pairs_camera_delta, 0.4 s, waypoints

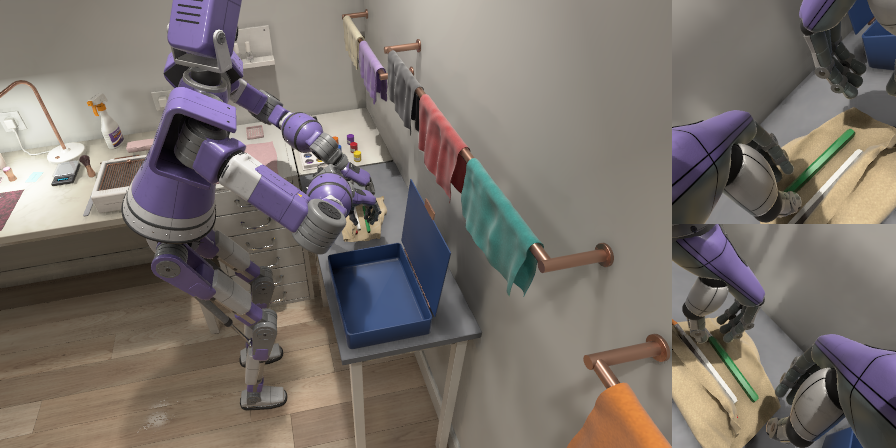R 78 -15 1466, 6 75 65, 88 -35 32, 24, tips 15 27 125, 21 66 126, 4 67 126, -13 67 122. L 77 -77 1586, 6 76 65, -99 -4 14, 21, tips 15 -29 125, 21 -65 125, 4 -65 125, -13 -65 122. Base. Camera 1757, -6 -75 -65

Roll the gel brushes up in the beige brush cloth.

R: position x=-9 y=-4 z=+15 rotation rx=-0.2 ry=-1.1 rz=-0.9 grip=+1 thumb thumb_x=+0 thumb_y=+0 thumb_z=+0 index index_x=+0 index_y=+0 index_z=+0 middle middle_x=+0 middle_y=+0 middle_z=+0 ring ring_x=+0 ring_y=+0 ring_z=+0 | L: position x=-27 y=-41 z=+20 rotation rx=+0.5 ry=+5.9 rz=+5.3 thumb thumb_x=+0 thumb_y=+0 thumb_z=+0 index index_x=+0 index_y=+0 index_z=+0 middle middle_x=+0 middle_y=+1 middle_z=+0 ring ring_x=+0 ring_y=+0 ring_z=+0 | base forward=+0 left=+0 turn_left=+0.0
